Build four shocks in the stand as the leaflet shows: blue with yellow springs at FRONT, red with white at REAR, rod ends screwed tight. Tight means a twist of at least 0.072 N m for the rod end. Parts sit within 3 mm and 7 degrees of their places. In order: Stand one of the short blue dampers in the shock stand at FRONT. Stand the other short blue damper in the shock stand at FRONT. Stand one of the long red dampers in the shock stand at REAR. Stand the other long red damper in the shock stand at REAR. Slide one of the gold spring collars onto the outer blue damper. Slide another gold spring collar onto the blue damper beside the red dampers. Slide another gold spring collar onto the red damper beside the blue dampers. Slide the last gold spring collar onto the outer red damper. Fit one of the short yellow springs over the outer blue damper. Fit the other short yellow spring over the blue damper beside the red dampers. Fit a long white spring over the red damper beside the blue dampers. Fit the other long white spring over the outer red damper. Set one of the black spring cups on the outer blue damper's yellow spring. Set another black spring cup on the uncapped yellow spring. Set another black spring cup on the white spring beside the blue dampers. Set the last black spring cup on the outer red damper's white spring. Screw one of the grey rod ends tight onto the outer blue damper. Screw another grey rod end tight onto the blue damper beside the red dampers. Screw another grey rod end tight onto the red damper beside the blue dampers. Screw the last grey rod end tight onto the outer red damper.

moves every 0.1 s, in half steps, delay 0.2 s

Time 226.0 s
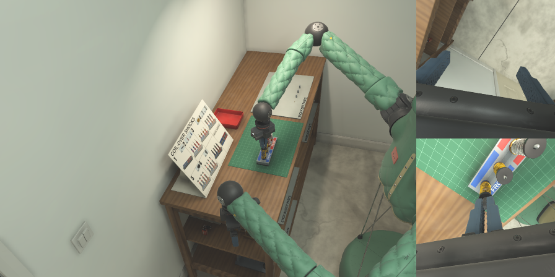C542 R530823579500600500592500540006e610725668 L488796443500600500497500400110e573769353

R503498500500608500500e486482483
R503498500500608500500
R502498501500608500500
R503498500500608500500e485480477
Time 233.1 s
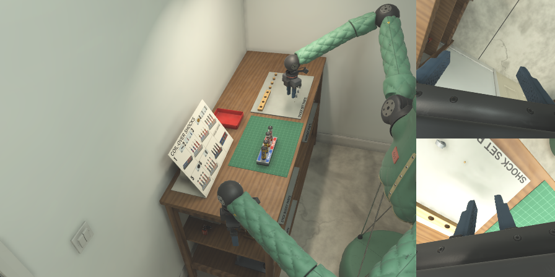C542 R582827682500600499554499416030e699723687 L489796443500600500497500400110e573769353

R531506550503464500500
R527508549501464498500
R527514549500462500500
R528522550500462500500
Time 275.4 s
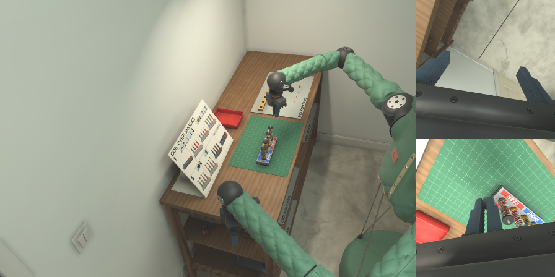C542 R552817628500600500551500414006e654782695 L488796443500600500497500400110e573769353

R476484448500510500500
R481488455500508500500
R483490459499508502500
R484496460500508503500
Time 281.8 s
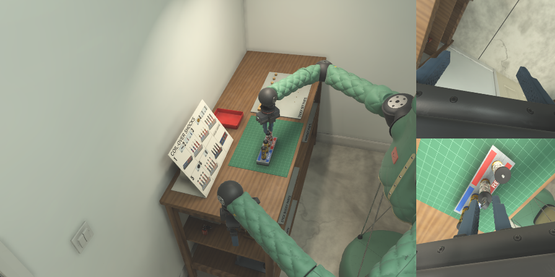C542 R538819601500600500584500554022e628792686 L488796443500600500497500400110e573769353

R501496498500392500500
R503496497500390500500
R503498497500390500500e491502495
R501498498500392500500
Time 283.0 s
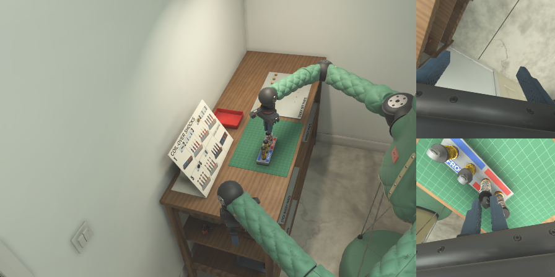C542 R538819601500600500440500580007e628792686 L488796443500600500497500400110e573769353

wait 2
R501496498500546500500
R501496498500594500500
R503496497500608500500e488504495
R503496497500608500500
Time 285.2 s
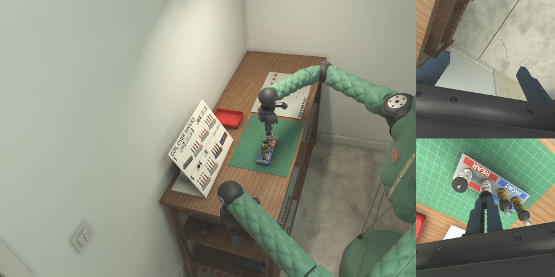C542 R538819601500600500529500404006e627793685 L489796443500600500497500400110e573769353

R504496498500610500500
R503496497500610500500
R503496497500610500500e488506492
R503498497500608500500
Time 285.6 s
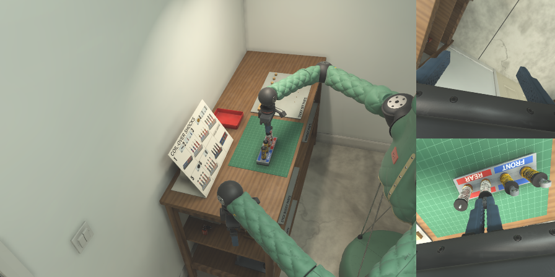C542 R538819601500600500449500414006e628794685 L488796443500600500497500400110e573769353

R503498497500610500500
R501496498498606499500
R501496498498606499500e488504495
R503498497500600500500
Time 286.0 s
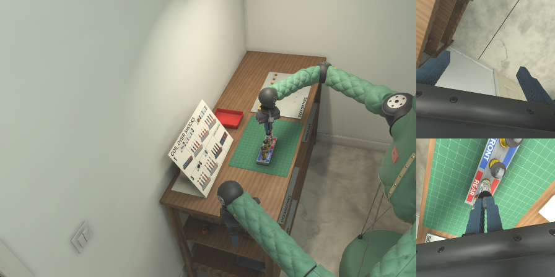C542 R538819601499600500404500471006e627795685 L489796443500600500497500400110e573769353

R503496497500564500500
hold
hold
R503496497500500500500
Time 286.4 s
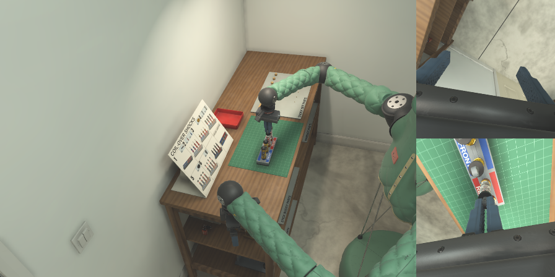C542 R538819601500600500412500547006e627795685 L488796443500600500497500400110e573769353

hold
R501496498500500500516
hold
hold
hold
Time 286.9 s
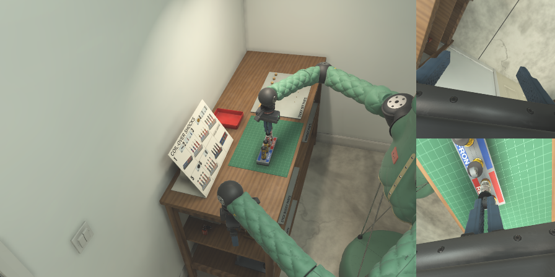C542 R538819601500600500412500548019e627795685 L488796443500600500497500400110e573769353

R504498498500492500500
R504498498500454500500
R501496498500412500500
R501496498500396500500
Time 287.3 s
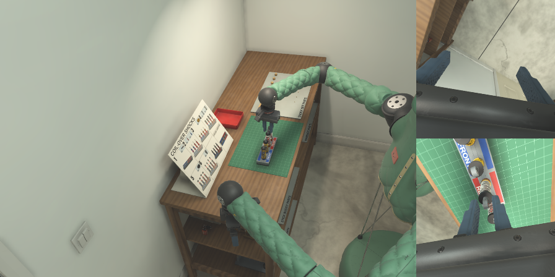C542 R538819601500600500409500541022e627795685 L488796443500600500497500400110e573769353

R501496498500390500500e490498497
R503496497502390501500
R503496497502392501500
R501496498500392500500
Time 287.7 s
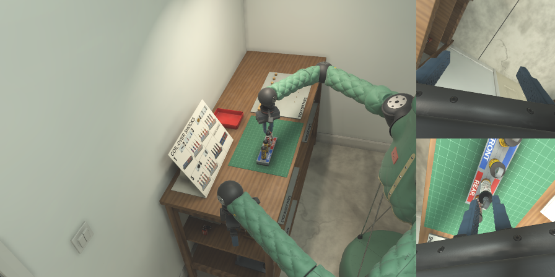C542 R538819601500600500407500463022e627794685 L488796443500600500497500400110e573769353

R501496498500392500500
R501498498500392500500
R503498497500390500500e491502495
R503496497500390500500
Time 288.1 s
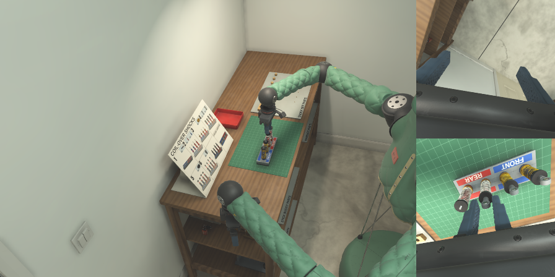C542 R538819601500600500464500407022e627794685 L488796443500600500497500400110e573769353

R503496500500392500500
R503498500500392500500
R501496498502392501500
R501496498502392501500e488500495
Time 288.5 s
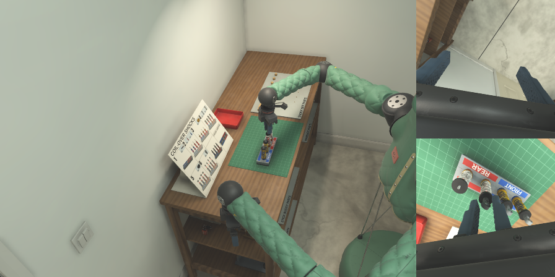C542 R538819601500600500545499411022e627794685 L489796443500600500497500400110e573769353

R503496497500392500500
R503496497500390500500
R501496498500392500500
R501496498502390501500e490498497
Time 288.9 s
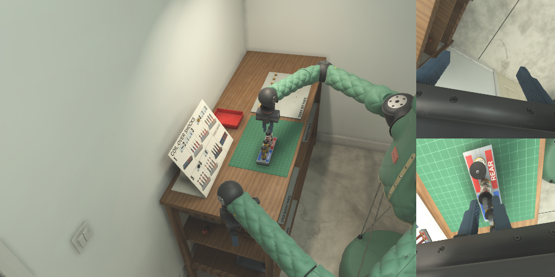C542 R538819601500600500596500473022e627793686 L488796443500600500497500400110e573769353

R503496497502392501500
R504496498500390500500
R503498500500392500500
R501498498500392500500
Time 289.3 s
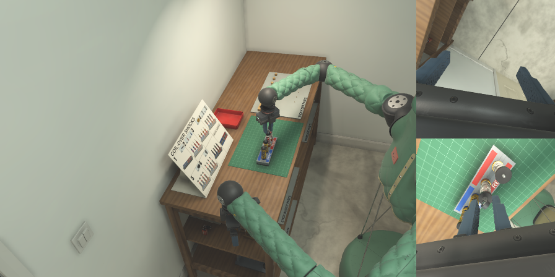C542 R538819601500600500584500554022e627792686 L488796443500600500497500400110e573769353

R501496498500390500500
R501496498500390500500e490498497
R503496497500392500500
R503496497500392500500
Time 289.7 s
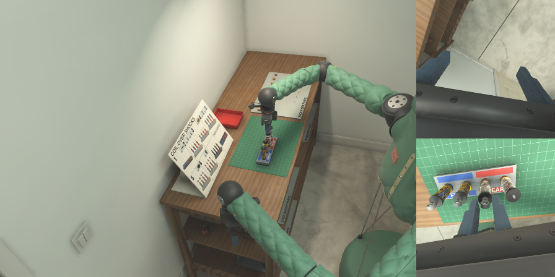C542 R538819601500600500516500599022e627793686 L488796443500600500497500400110e573769353

R501496498499398502500
R503496500499436502500
hold
hold
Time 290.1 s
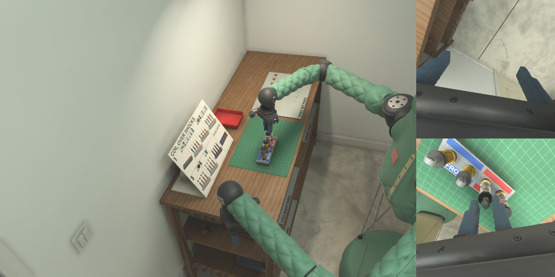C542 R538819601500600500448500586022e627792686 L488796443500600500497500400110e573769353

R503496497500500500478
hold
hold
R501498498
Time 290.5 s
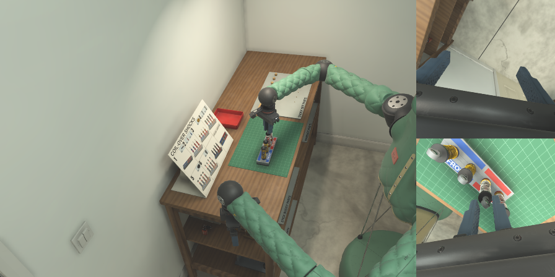C542 R538819601500600500441500580014e628792686 L488796443500600500497500400110e573769353

hold
hold
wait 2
R503498497500546500500
R503498497500594500500
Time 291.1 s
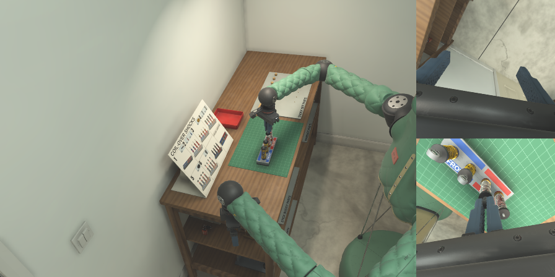C542 R538819601500600500441500581006e628792686 L488796443500600500497500400110e573769353

R501498498500608500500e490506494
R501498498500608500500
R501498498500608500500
R501498498500606500500
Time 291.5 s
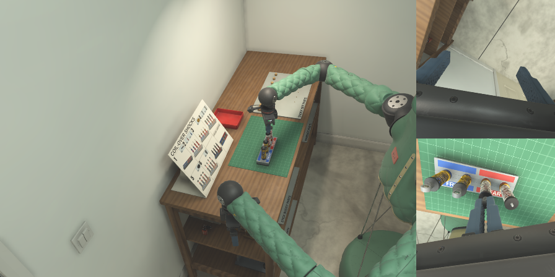C542 R538819601500600500503500600006e628792686 L488796443500600500497500400110e573769353

R501498498500610500500e488502495
R501498498500610500500
R503498500500610500500
R503498500500610500500
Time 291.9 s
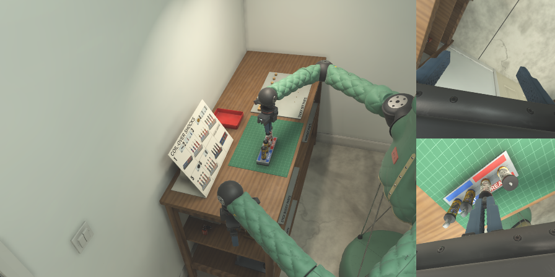C542 R538819601500600500576500566006e628792686 L488796443500600500497500400110e573769353

R501498498501610498500
R503498497501608498500
R503498497500608500500e490504494
R503498500500610500500
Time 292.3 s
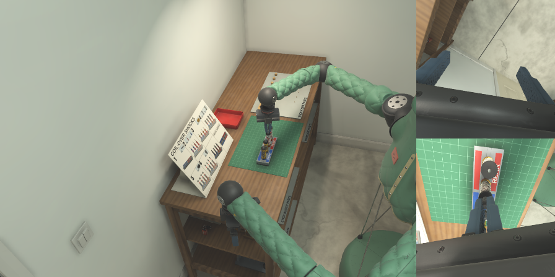C542 R538819601500600500599500488006e627793686 L489796443500600500497500400110e573769353

R503498500500608500500
R501498498500610500500
R501498498501610498500
R503498497501610498500e488504495
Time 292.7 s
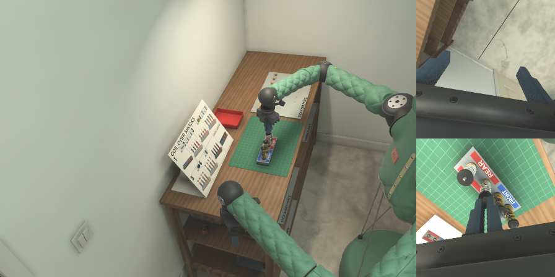C542 R538819601500600500566500425006e628793686 L489796443500600500497500400110e573769353

R503498497500608500500
R504498498500610500500
R503498500500610500500
R501498498500608500500
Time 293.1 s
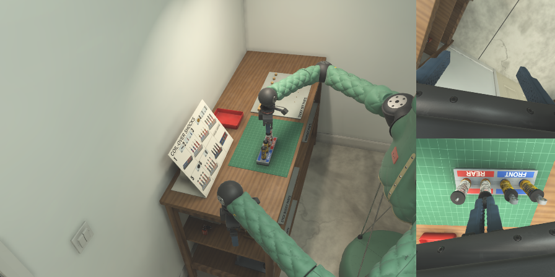C542 R538819601500600500477500403006e627794685 L488796443500600500497500400110e573769353

R503498497500608500500
R503498497500610500500e488504495
R503498497500610500500
R503498497498608499500
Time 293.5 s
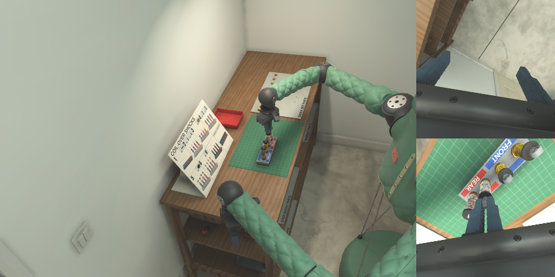C542 R538819601500600500413500451006e627795685 L488796443500600500497500400110e573769353

R501498498498608499500
R503498500500602500500
R503498497500564500500
R503498497500520500500
